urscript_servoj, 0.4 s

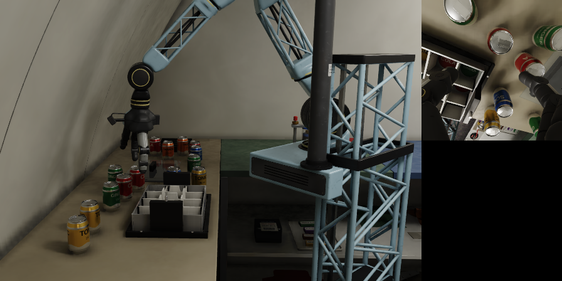R joints -50 24 3 112 -6 40 77, 447 475 991, 8 2 -100, 94 -34 7, 99, tips 0 -67 176, 30 125 157, 0 56 178, -30 125 157. Torso joints 495. Base. Camera -753 1198 1362, 74 -64 -22, -65 -76 0
servoj([-0.8731, 0.4249, 0.0455, 1.9588, -0.1085, 0.6940, 1.3443])
rq_move(89)
set_thumb([0.000, -0.067, 0.176])
set_index([0.030, 0.125, 0.157])
set_middle([0.000, 0.056, 0.178])
set_ring([-0.030, 0.125, 0.157])
set_torso([0.495])
set_base([0.000, 0.000, 0.0000])

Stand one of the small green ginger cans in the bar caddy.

servoj([-0.7149, 0.5184, 0.0929, 1.8157, -0.1305, 0.6812, 1.0244])
rq_move(139)
set_thumb([0.000, -0.053, 0.176])
set_index([0.030, 0.124, 0.156])
set_middle([0.000, 0.038, 0.178])
set_ring([-0.030, 0.125, 0.158])
set_base([0.000, 0.000, -0.0002])
